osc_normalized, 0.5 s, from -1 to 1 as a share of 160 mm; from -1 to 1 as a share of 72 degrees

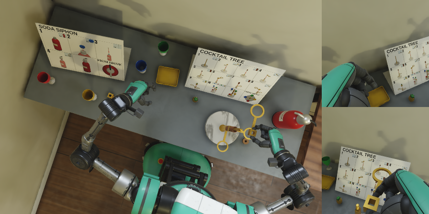R 437 -144 386, 0 51 -86, 100 2 1, 10, tips 15 30 124, 15 65 125, 6 45 63, -10 43 55, -22 42 51. L 460 301 402, -1 -50 -86, -100 1 1, 25, tips 14 -19 124, 15 -75 125, 7 -44 75, -10 -40 66, -22 -39 59. Base. Camera 368 242 1414, 6 1 -100, 29 -96 1

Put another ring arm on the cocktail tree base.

[0.000, 0.180, -0.066, 0.022, -0.011, 0.000, 1.00, 0.000, 0.000, 0.000, 0.000, 0.000, 0.000, 0.000, 0.000, 0.000, 0.000, 0.000, 0.000, 0.000, 0.000, 0.000, 0.000, 0.000, 0.000, 0.000, 0.000, 0.000, 0.47, 0.000, 0.000, 0.000, 0.000, 0.000, 0.000, 0.000, 0.000, 0.000, 0.000, 0.000, 0.000, 0.000, 0.000, 0.000, 0.000, 0.000, 0.000]
